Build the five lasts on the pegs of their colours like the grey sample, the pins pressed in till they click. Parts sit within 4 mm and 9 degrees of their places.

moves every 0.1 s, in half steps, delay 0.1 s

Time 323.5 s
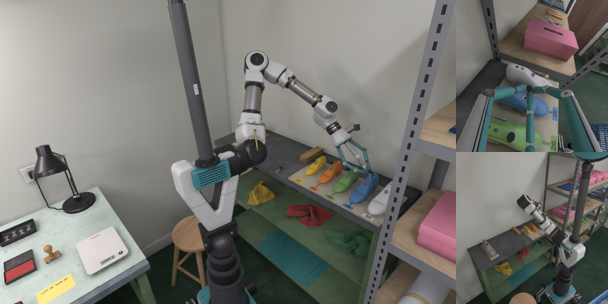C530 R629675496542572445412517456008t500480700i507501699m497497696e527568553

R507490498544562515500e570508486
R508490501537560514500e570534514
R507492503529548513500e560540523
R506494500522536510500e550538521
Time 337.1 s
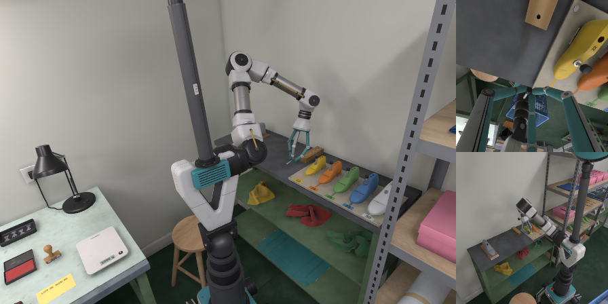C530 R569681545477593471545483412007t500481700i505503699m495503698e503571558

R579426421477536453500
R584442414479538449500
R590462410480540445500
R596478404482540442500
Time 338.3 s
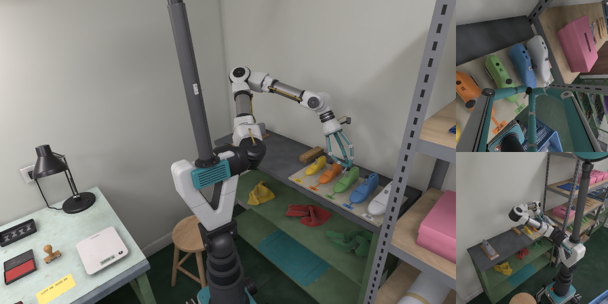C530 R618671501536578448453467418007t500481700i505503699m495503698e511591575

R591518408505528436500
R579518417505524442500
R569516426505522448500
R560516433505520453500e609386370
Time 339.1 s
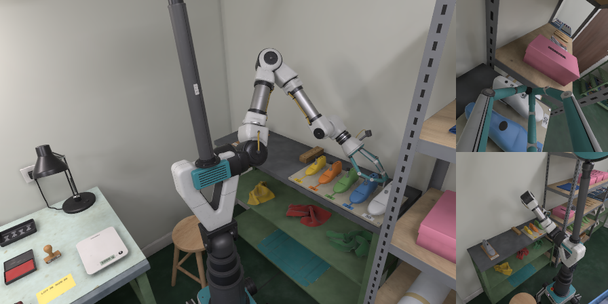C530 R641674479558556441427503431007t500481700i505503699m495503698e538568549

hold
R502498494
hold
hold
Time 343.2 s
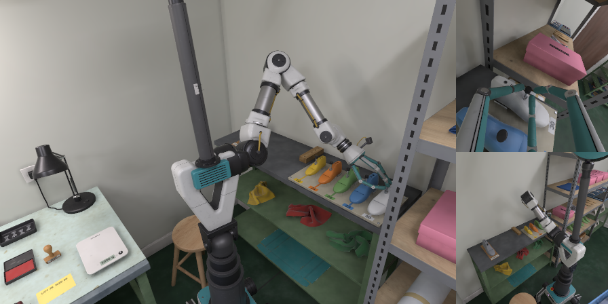C530 R642681478560555442427506431024t500474700i513507698m487507698e545572551

Rt500503500i502501502
hold
Rt500501500
hold
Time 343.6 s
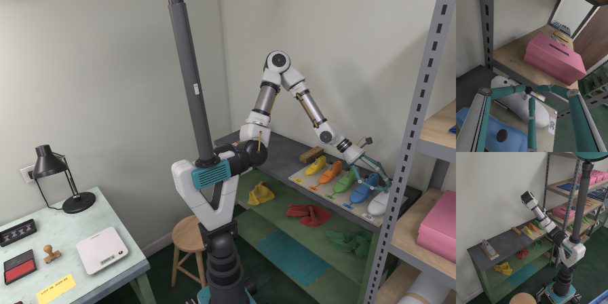C530 R642681478560555442427506431026t500477700i515509700m485509699e545572551

hold
hold
R499492497503502499500
R499484497507506498500
R501464496519514494500
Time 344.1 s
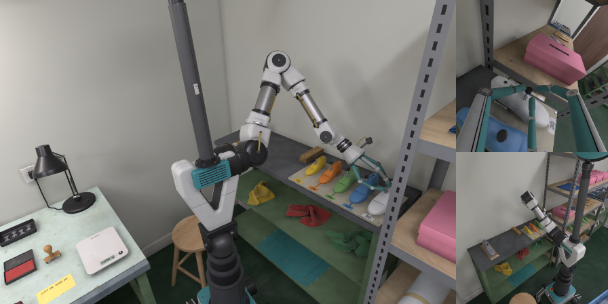C530 R642681478560555442427507432026t500478700i515509700m485509699e544572551

R504444495533522491500
R505430493548534486500
R505426493558544483500
R507438494564552484500
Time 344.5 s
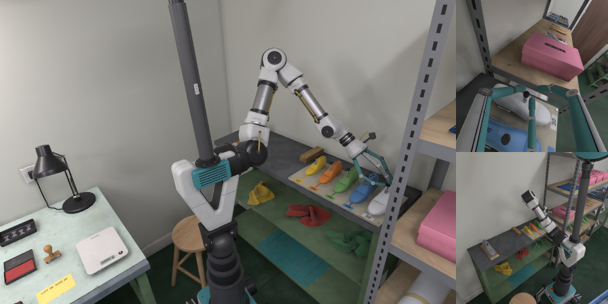C530 R642672478554564446418524448026t500478700i515509700m485509699e538567548

R508454497564558484500
R508472497563560486500
R508484495561564487500
R508490495559566490500
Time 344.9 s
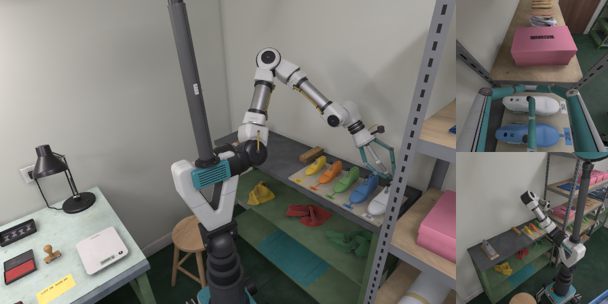C530 R643667478544578455411543487026t500478700i515509700m485509699e539572553

R509494493559568492500
R509500493555570495500
R509508493553572497500
R507514492548572499500e582554497
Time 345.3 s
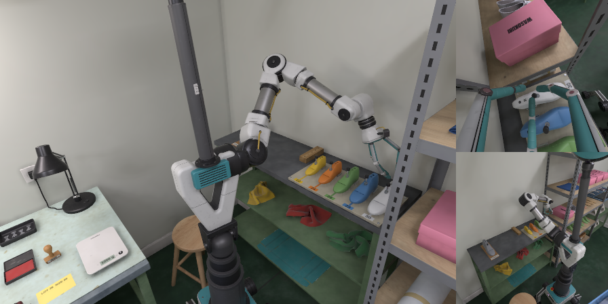C530 R644668478533587464415544528026t500478700i515509700m485509699e549578555

R507518492542570501500e582558497
R505516493535558503500e572554497
R504512495525544503500e558550499
R501506496515526501500e538536502
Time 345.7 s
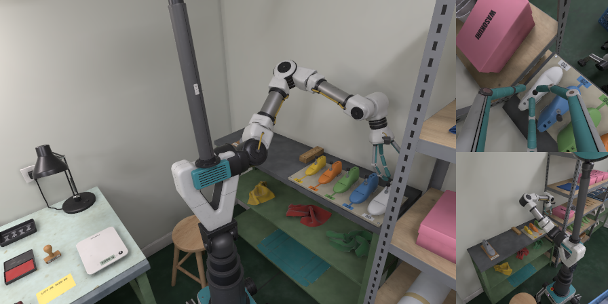C530 R644671478522594475431533565026t500478700i515509700m485509699e559586555

hold
hold
hold
hold
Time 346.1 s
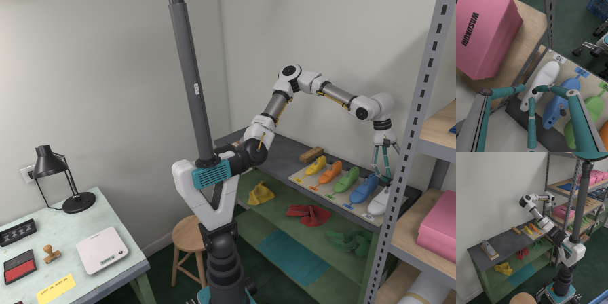C530 R644672478519595477437530572026t500478700i515509700m485509699e561588555

Rt500520500i498499485m503499486
Rt500519501i498499448m502499449
Ri500500451
Rt500507499m496502468
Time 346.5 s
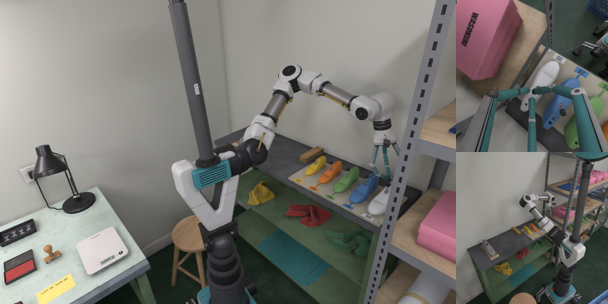C530 R644672478519595477437530572004t500495700i509505665m491505665e561588555

Rt500504499i504502492m496502492
Ri501501497m498501497
hold
Ri500500499
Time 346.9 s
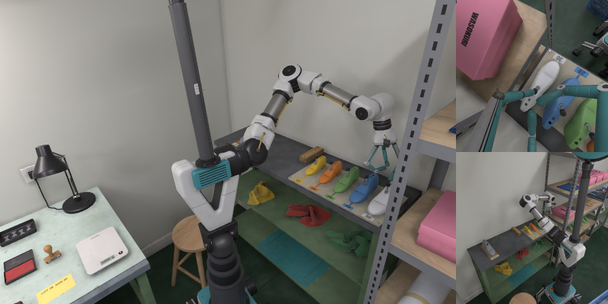C530 R644672478519595477437530571009t500500700i513508646m486508646e561588555

hold
R499500497
R501508498502500501500
R502518501
R502526501
R500532500503500499500
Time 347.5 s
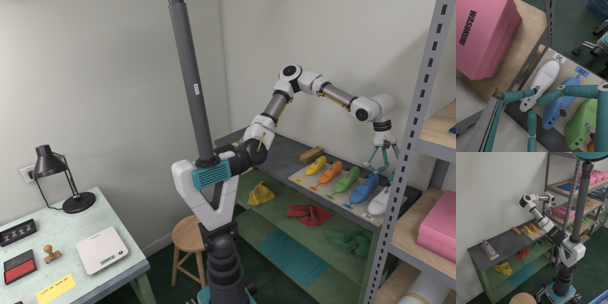C530 R645675479519596478437529572009t500500700i513508646m486508646e562589555

R496532499e512516502
R495532496e514524508
R495532496e517532511
R497536497e519536512
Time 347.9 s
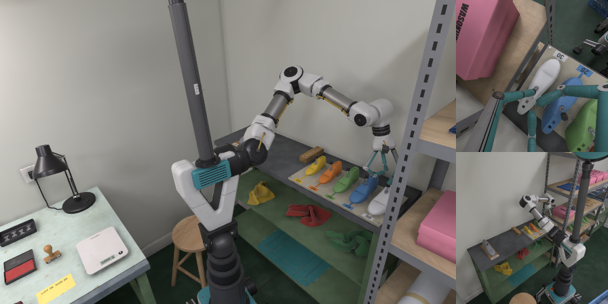C530 R644678479520596479437529572009t500500699i513508646m486508646e563591556

R500540496
R497542497501500503500
R498546499
R497548501t500503501
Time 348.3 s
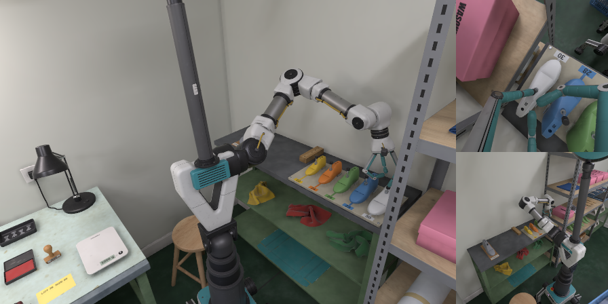C530 R644680478521595478437531572010t500498699i513508646m486508646e564594557

Rt500503501
R501520498
R500510500
R500494500
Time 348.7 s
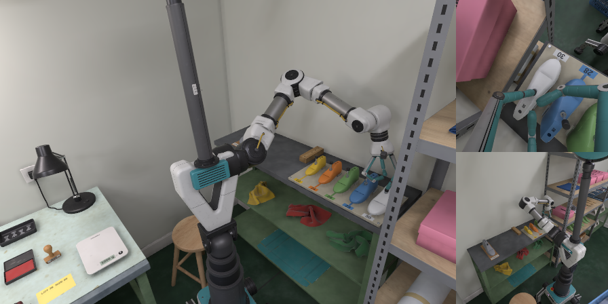C530 R644683478520595478437530572009t500500699i513508646m486508646e565594557

R500468500t500501501
R500444500
R499430497
R495436496t500499500
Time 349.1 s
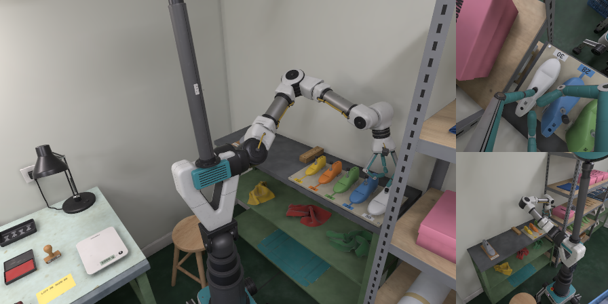C530 R645677479519596478437529572009t500501700i513508646m486508646e564593557

R495458496
Rt500499499
hold
R500494496
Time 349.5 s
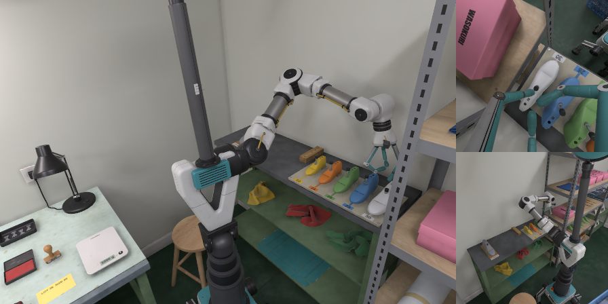C530 R644673479519596479437529572009t500500699i513508646m486508646e563592557

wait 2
R499498497
hold
R498498499
R490500509
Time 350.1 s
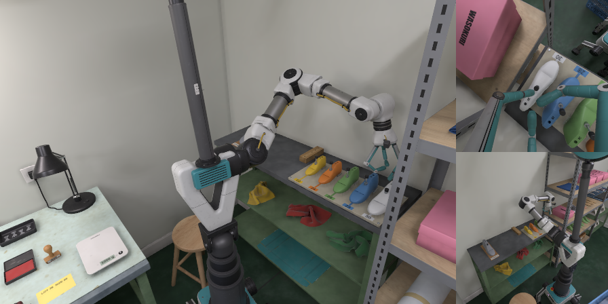C530 R644672479519596479437529572009t500500699i513508646m486508646e563592557

R480502524
R463504548
R449508566
R443510577
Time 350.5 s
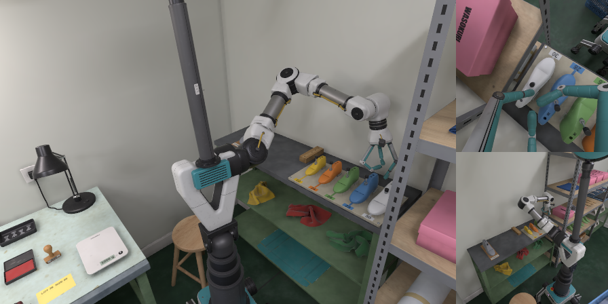C530 R640673485519596479437529572009t500500699i513508646m486508646e557591561

R441516576
R454522559500500500500
R469528537
R483532517
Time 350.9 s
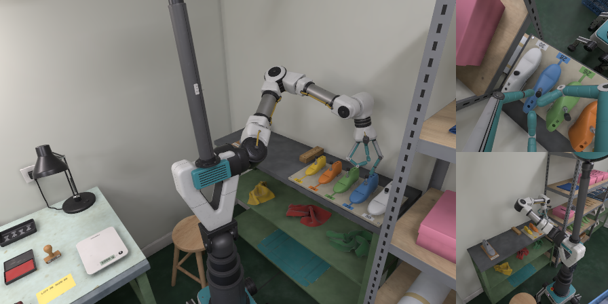C530 R632676495520596478437530572009t500500699i513508646m486508646e546591567

R492532503
R497532497
R497536497
R500540496t500500501
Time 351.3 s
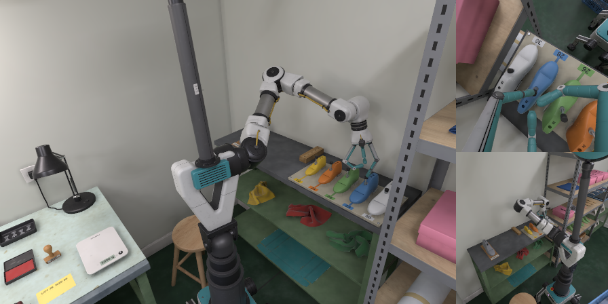C530 R631681496520595478437530572009t500500699i513508646m486508646e545592567

R499542497
R499544497t500501501
R499542497
Rt500504500
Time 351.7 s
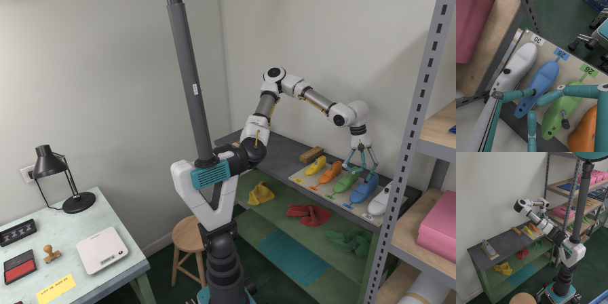C530 R632685496520595478437530572010t500498700i513508646m486508646e547593567

R496516499t500504500
R498506499
R498490499t500505499
R498464499
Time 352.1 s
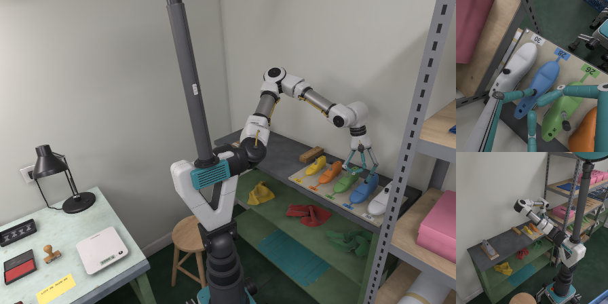C530 R631685496520595478437530572010t500498701i513508646m486508646e547593567

R498440499
R499430497
R497438497t500499500
R497458497t500498500
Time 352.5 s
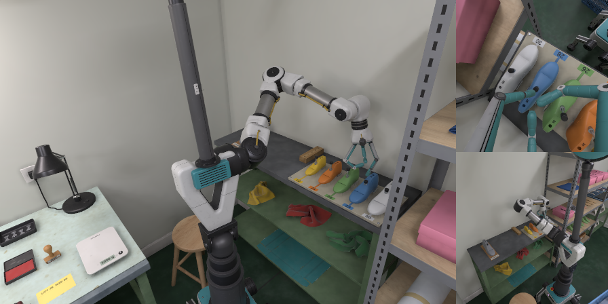C530 R631675496520596478437529572010t500502700i513508646m486508646e545591567

hold
hold
Rt500499500
hold
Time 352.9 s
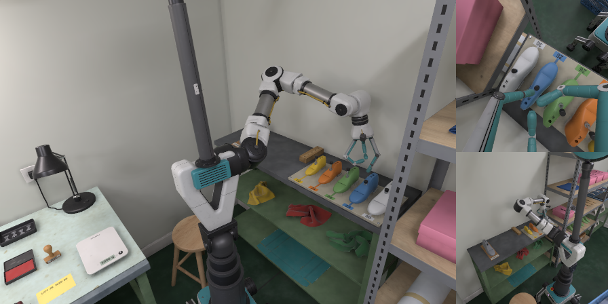C530 R631673496519596478437529572009t500500700i513508646m486508646e544591567

hold
R490500509
R480502524
R463504548
R449506566
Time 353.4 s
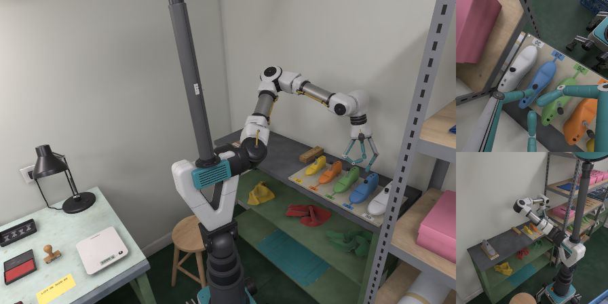C530 R629674500520596478437529572009t500500700i513508646m486508646e541591569

R441510576
R441514576499498502500
R454522559
R469528537
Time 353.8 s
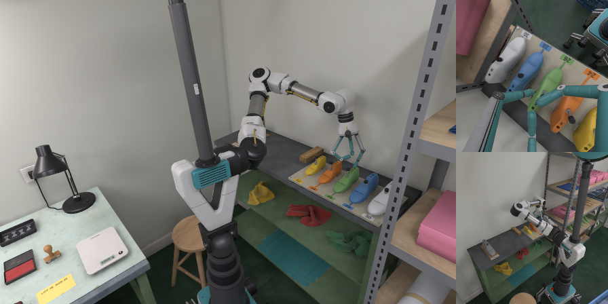C530 R620676511520596478436530571009t500500700i513508646m486508646e528593574

R484532515
R493532502
R495532496
R496534494
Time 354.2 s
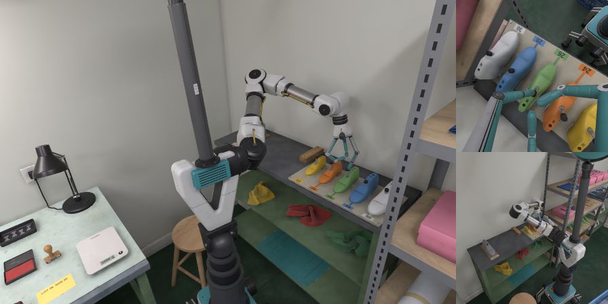C530 R618681513520596478436530571009t500500699i513508646m486508646e526595575

R498538495
R501542496
R498542499e513502499
R500542500t500502501
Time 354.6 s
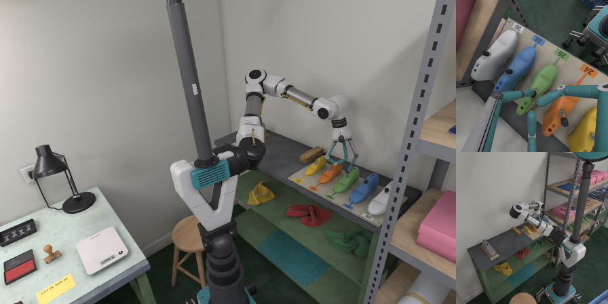C530 R618685513520595478436530571010t500497700i513508646m486508646e527595575

R502532501
R500516500t500505500
R497504501502500501500
R499488502t500506500
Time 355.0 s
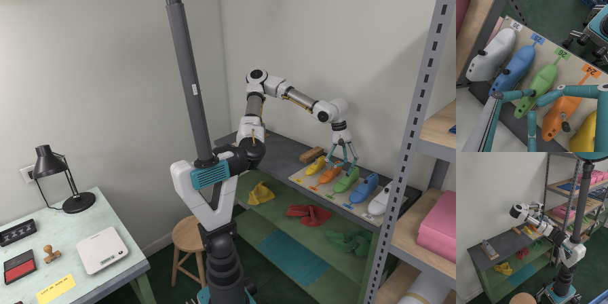C530 R618686513520595477436530571010t500497701i513508646m486508646e527595575

R499462502
R500440500t500506499
R499430497
R498436495t500498499
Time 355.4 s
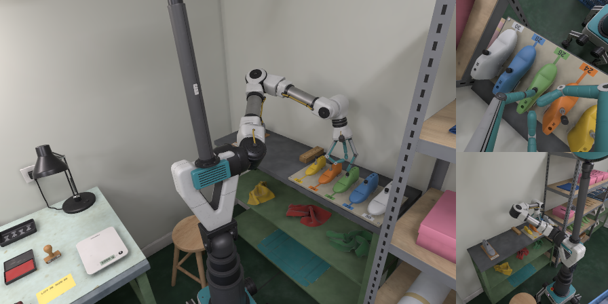C530 R619680514520596478436529571011t500503700i513508646m486508646e526594575

R498458495
R498476495t500497500
hold
hold
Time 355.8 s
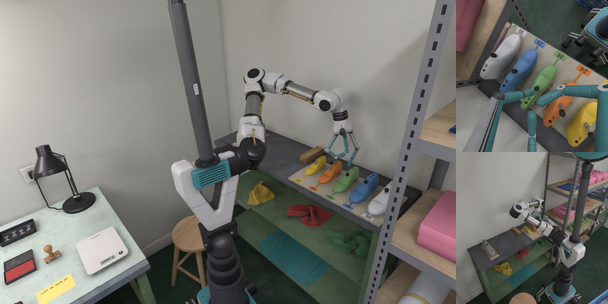C530 R618675513519596478436529571009t500500700i513508646m486508646e525593575

hold
hold
R491500512
R479502526
R464504550
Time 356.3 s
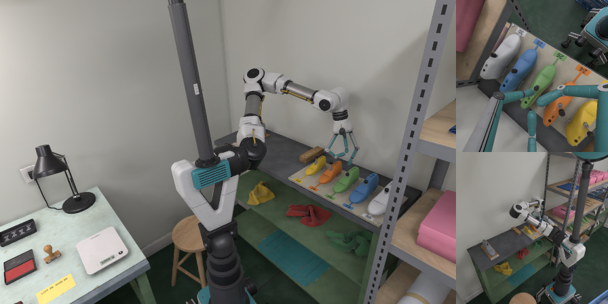C530 R617675515519596478436529571009t500500700i513508646m486508646e523593575

R448506568
R443510577
R441514576
R455520558
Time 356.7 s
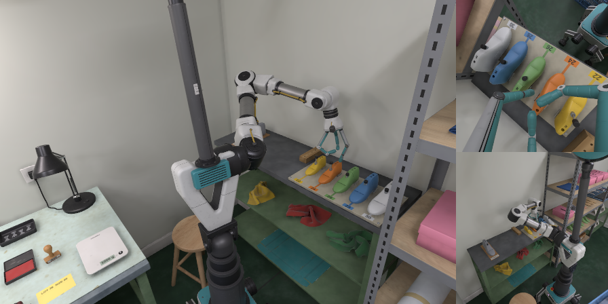C530 R608677528520595478436530571009t500500700i513508646m486508646e510597578

R471528536
R484532515
R493532502
R497532497
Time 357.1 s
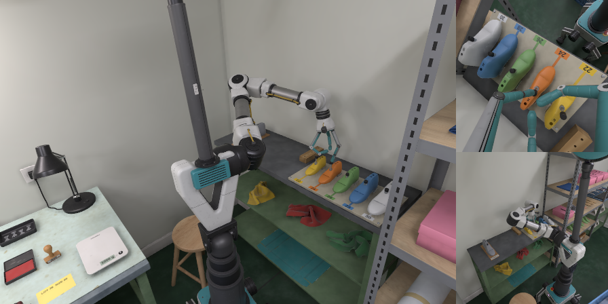C530 R606681531520595478436530571009t500500700i513508646m486508646e506600579

R498534495
R498540495
R497540497t500501500
R497542497
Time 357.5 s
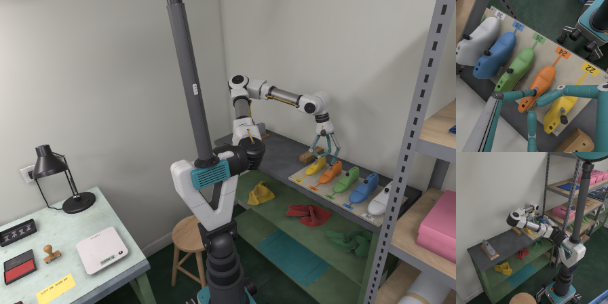C530 R605684531520595478437530571010t500498700i513508646m486508646e506601580

R500540500501502503500t500503500
R500526500e508500501
R498514499t500505500
R500504500
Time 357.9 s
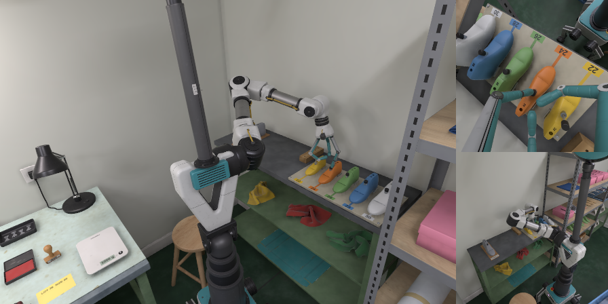C530 R605687530520595477437530572010t500497700i513508646m486508646e507602580

R500488500t500506499
R500464500t500506499
R500440500t500506498
R499430497t500502499
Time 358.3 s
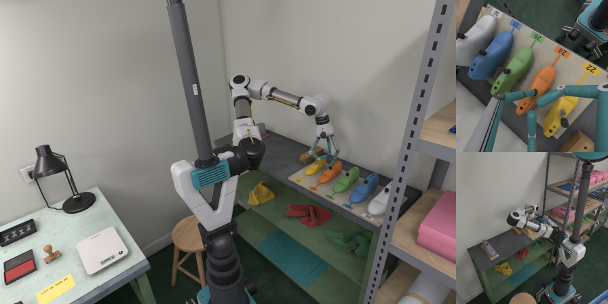C530 R606684531519596478437529572011t500503699i513508646m486508646e506600580

R498436495t500498500
R498458495t500497501
R497476497
hold
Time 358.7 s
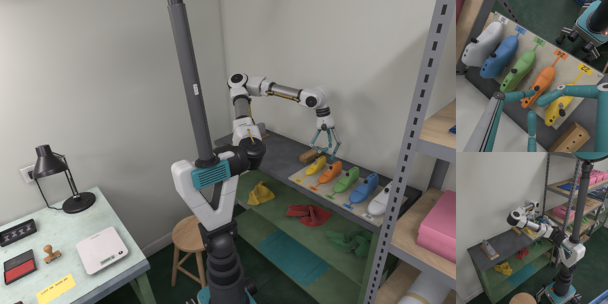C530 R605676531519596478437529572009t500501700i513508646m486508646e505598579

Rt500499500
hold
hold
R492500510
R481502523
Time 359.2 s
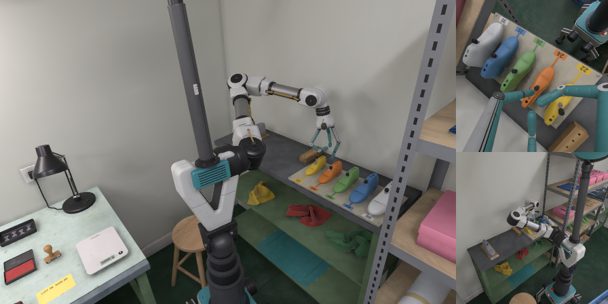C530 R605676532519596478437529572009t500500700i513508646m486508646e505598579

R465506547
R450508564
R443512577
R441514576500498500500
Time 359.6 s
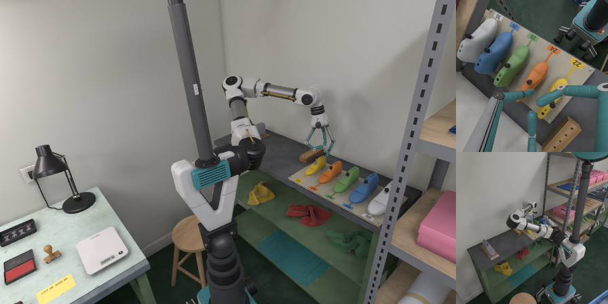C530 R599677540519596478437529572009t500500700i513508646m486508646e495602579

R455522558
R469528537
R484530515
R490530503e497510503
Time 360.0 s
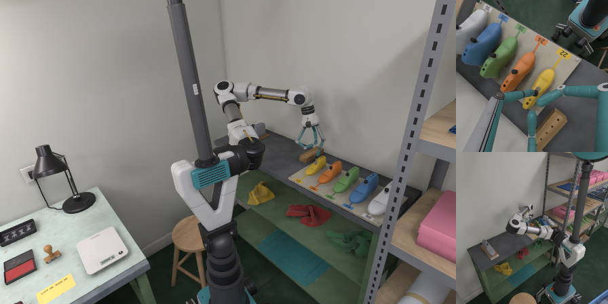C530 R593681548520595478436530571009t500500700i513508646m486508646e488607580

R495530496
R495534496
R500538496
R501540498t500501500
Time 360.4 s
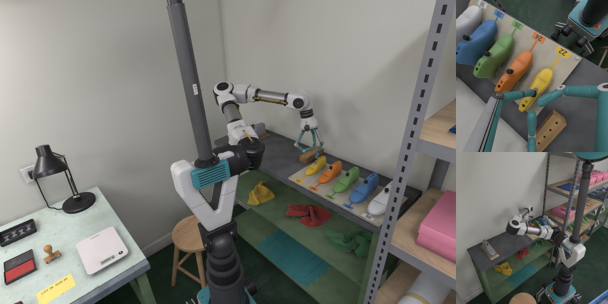C530 R592685548520595478437530571009t500499699i513508646m486508646e487608580

R501542498
R500540500
R500526500t500504500
R498514499
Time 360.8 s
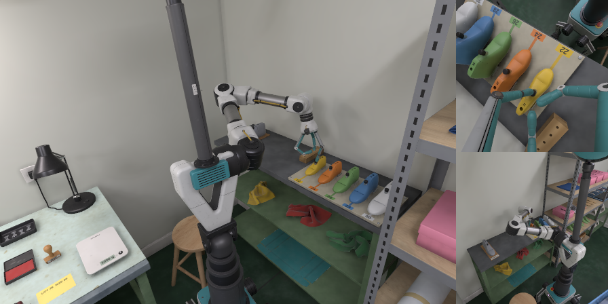C530 R592689548520595478437530571011t500497700i513508646m486508646e488610581

R501504498t500505500
R501488498t500506500
R501462498
R501440498t500507498
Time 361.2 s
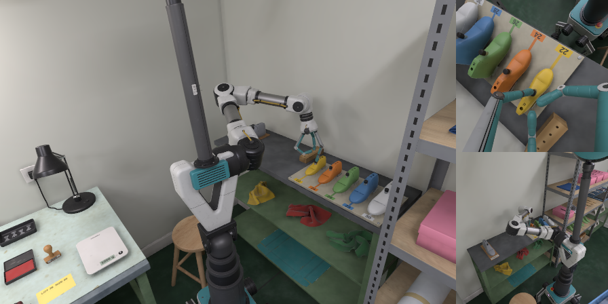C530 R593686548520595478436530571010t500502700i513508646m486508646e488609580

R499430497t500503499
R498436495t500498500
R495456496
R497476497t500497500
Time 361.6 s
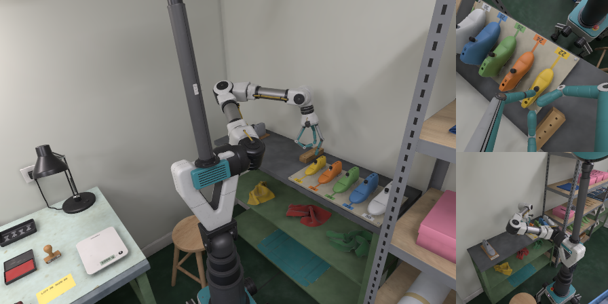C530 R592678548520596478436529571009t500501700i513508646m486508646e487606579

hold
hold
hold
R501502492499510497500
R501506485499522497500
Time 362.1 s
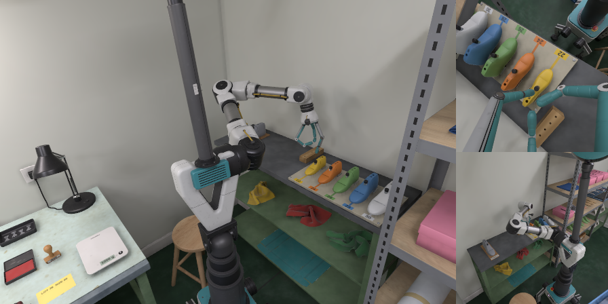C530 R592677548519596478436529571009t500500700i513508646m486508646e487605579

R505514476496542494500e524538520
R506522468494558493500
R507528460491572490500
R507532453488580487500
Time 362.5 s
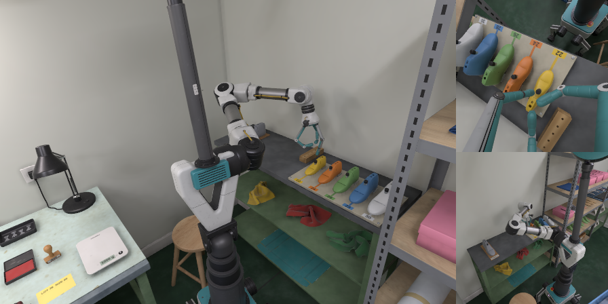C530 R593680544517594472454533583009t500500700i513508646m486508646e491612582

R509532454487582482500
R509532454486578480500
R506526462489564483500
R502518471492546486500
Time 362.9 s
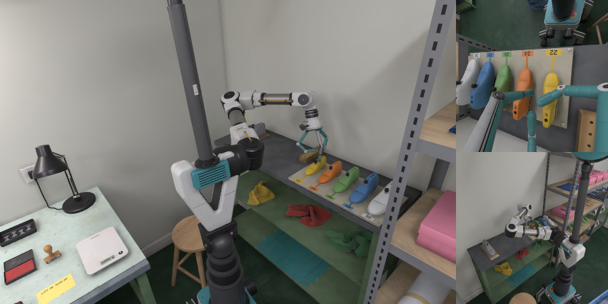C530 R594685537510591459496541591009t500500700i513508646m486508646e497626587

R503508482495528492500
R500504489
hold
hold
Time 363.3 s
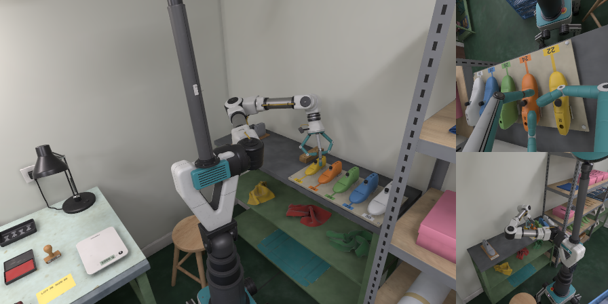C530 R594687534507589455512544589009t500500700i513508646m486508646e499630588

hold
R499506497
R499518497
R499536497
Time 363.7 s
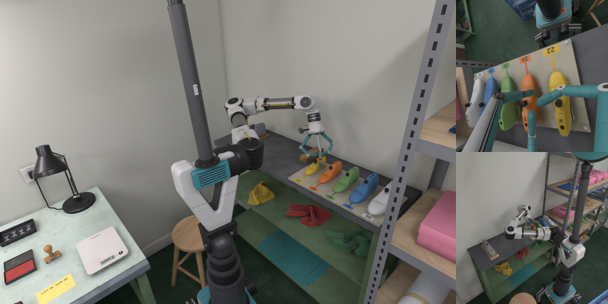C530 R594688534507589455513544589009t500500700i513508646m486508646e499631588

R498548499
R498552499e500520500
R499550497
R500542496
